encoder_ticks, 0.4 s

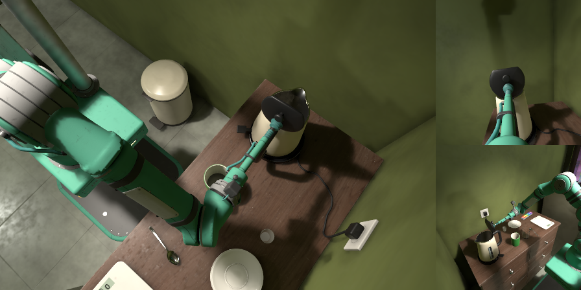R joints -7 14 27 96 58 100 12, 540 363 258, -5 99 -10, 100 6 0, 40. Torso joints 497. Camera 615 42 952, -21 25 -95, 77 63 0
1971,2211,2359,3136,2706,3190,2182,40,497

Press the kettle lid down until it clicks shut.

1974,2226,2331,3153,2703,3193,2177,40,497
